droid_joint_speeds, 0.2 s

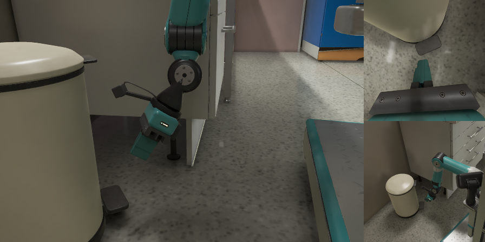R joints -14 71 107 -12 -29 -18, 687 69 152, 45 31 -84, 50 -86 -4, 0. Torso joints 138. Camera 428 590 439, 28 -89 -36, -96 -29 -2

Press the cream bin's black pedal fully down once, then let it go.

[0.02, 0.49, -0.59, -0.06, -0.34, -0.08, 1.00, 0.001]
